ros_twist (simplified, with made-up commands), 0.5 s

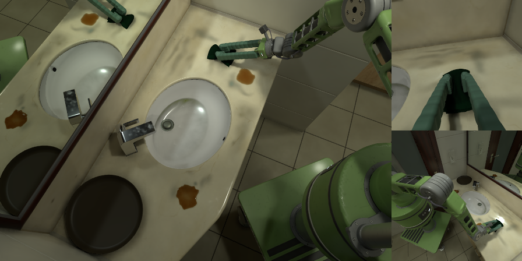R 848 126 832, 59 60 -54, 71 -71 0, 23. Camera 142 559 1824, 36 -17 -92, -37 -93 3

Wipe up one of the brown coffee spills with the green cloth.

twist: {linear: {x: 0.000, y: 0.000, z: -0.001}, angular: {x: -0.01, y: 0.00, z: 0.00}}
gripper: {position: 0.007}
